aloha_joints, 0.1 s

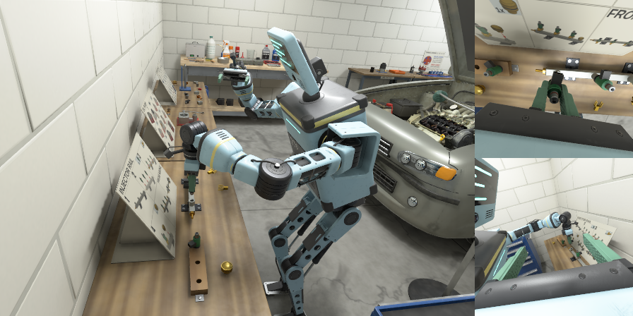R joints 62 61 7 125 -52 62 -17, 382 -231 436, 28 96 -9, 96 -28 -1, 110. L joints 109 29 -75 81 -97 101 41, 579 177 146, 1 0 -100, -16 -99 0, 23. Torso joints 431. Base. Camera 631 1082 729, -20 -87 -45, -98 18 8
[1.903, 0.512, -1.317, 1.405, -1.690, 1.761, 0.708, 0.21, 1.088, 1.059, 0.127, 2.176, -0.909, 1.087, -0.296, 1.00, 0.431, 0.000, 0.000, 0.000]

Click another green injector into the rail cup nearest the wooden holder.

[1.879, 0.494, -1.321, 1.408, -1.713, 1.738, 0.875, 0.00, 1.088, 1.059, 0.127, 2.177, -0.909, 1.087, -0.296, 1.00, 0.431, 0.000, 0.000, 0.000]
